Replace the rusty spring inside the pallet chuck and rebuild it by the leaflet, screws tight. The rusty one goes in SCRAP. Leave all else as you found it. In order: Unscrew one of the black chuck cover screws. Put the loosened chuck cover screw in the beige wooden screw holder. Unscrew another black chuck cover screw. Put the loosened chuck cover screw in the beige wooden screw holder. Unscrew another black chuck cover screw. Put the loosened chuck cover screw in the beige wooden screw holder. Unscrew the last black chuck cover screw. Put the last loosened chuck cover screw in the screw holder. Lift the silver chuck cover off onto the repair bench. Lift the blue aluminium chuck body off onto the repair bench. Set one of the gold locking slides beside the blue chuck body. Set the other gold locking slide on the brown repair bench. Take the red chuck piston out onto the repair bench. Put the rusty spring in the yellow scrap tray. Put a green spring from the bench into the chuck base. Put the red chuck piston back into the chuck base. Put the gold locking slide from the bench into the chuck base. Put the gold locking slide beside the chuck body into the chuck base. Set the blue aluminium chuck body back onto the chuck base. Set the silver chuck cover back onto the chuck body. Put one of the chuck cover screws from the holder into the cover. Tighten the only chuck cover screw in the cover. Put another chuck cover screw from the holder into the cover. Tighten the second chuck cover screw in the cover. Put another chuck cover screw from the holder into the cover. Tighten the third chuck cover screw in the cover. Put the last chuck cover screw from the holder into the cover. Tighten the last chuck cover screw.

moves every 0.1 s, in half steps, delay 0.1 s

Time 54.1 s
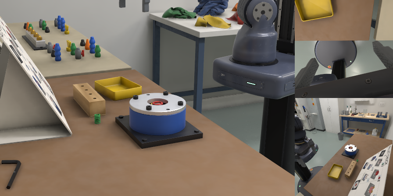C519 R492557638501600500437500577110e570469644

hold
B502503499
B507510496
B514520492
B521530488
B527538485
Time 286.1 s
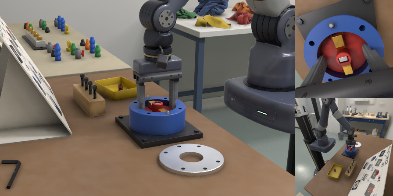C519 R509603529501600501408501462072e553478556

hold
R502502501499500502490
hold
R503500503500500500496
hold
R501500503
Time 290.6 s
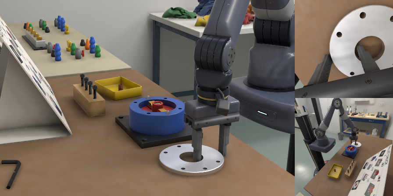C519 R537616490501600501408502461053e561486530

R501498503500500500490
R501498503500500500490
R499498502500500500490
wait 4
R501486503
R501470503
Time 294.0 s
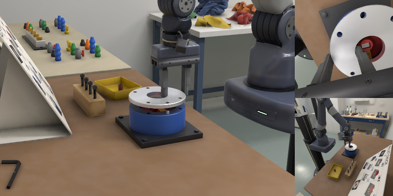C519 R520596534501600501408502462045e565472562

R502514501499500502500
R499510502
R501508503
hold
hold
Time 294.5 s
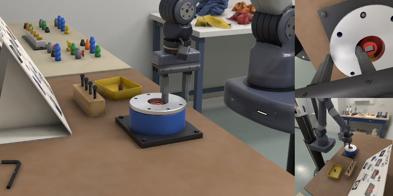C519 R520599534501600501408501461045e562473560

R502502501500500500510
R502502501500500500504
hold
hold
hold
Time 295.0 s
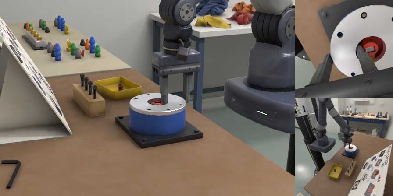C519 R520600534501600501408501461049e562473560

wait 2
R499488502
R497474503
R485456507
R469448515500500500494
R444464527
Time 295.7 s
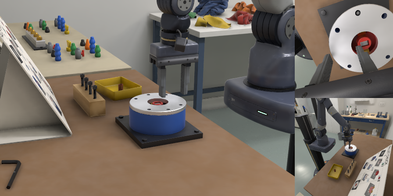C519 R518593535501600501408501461049e565471563

R421486536500500500489
R409498540
R407500539500500500496
R407500541
R407500541501500503496
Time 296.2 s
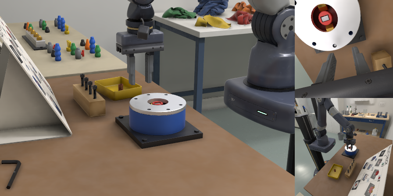C519 R495590545501600500408501461034e556474565

R409498540
R409500540502500501496
R414506537500500500500
R427510533
R457506521
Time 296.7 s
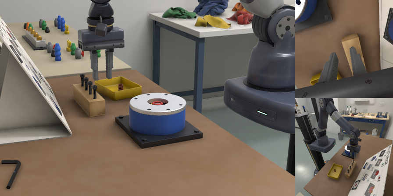C519 R471591556501600500408501461026e540483568

hold
hold
hold
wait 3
R502498501
hold
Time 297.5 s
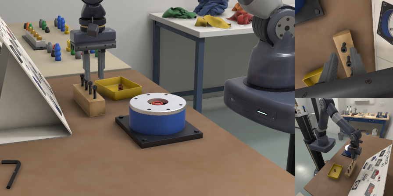C519 R467591557501600500408501461026e536485569

hold
R502516501500500500496
R502532501
R502534501
R502526501
R502514501
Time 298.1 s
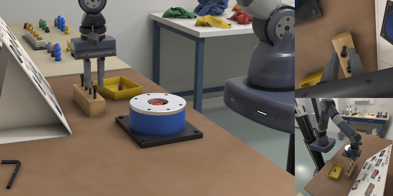C519 R467597557501600501408501461022e534487569

hold
hold
R501498503500500500478
hold
hold
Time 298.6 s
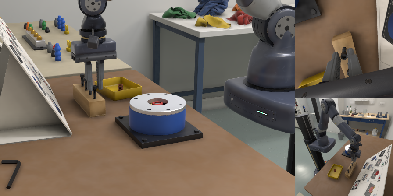C519 R467598558501600501408501461013e533488569

hold
hold
hold
R502478501
R502458501
R502450501
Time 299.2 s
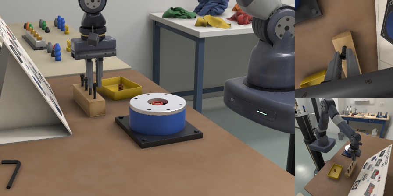C519 R467595558501600501408501461012e534487569

R503448499500498500500
R505434498500490500500
R513424498500482500500
R534438493500478500500
R559462485500476500500
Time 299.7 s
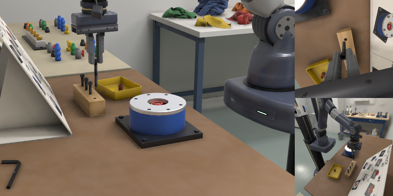C519 R469578557501600501412501453012e542481570

R576482478500476500500
R588494474501476498500
R592500473501478498500
R592500475500478500500
R594500474500476500500
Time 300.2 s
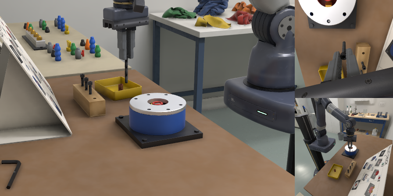C519 R492575550501600501425501434012e558473569

R592500473499476497500
R585504475499478497500
R575510480500478500500
R545508488500486500500
hold
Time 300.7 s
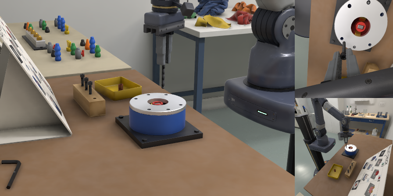C519 R514577543500600501441501420012e575468571

hold
R499498502
R499500502
R499510504
R501520504
